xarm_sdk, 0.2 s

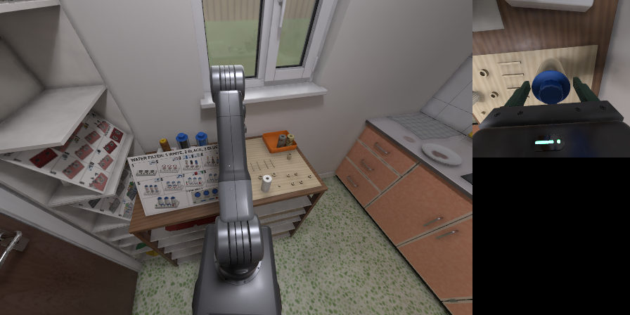R 680 6 113, 0 0 -100, 97 26 0, 88. Base. Camera -86 2 777, 69 2 -72, 2 -100 0
arm.set_servo_cartesian([679.9, 6.1, 113.5, -179.9, 0.2, 104.8])
arm.set_gripper_position(679)
base.move(0.0, 0.0, 0.0)

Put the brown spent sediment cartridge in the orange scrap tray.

arm.set_servo_cartesian([679.9, 6.3, 158.6, -179.8, 0.2, 104.8])
